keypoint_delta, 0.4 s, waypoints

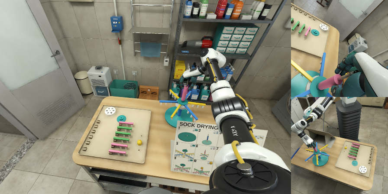R 253 492 633, 0 100 -1, -90 0 44, 28, tips 15 25 124, 24 68 125, 6 68 125, -10 41 66, -21 39 59. Base. Head -30 42. Camera 790, 0 67 74, 100 0 0

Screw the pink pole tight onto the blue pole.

R500500498490501506511501498t500507499i500495499m500496499r500500500l499500499 B500500500
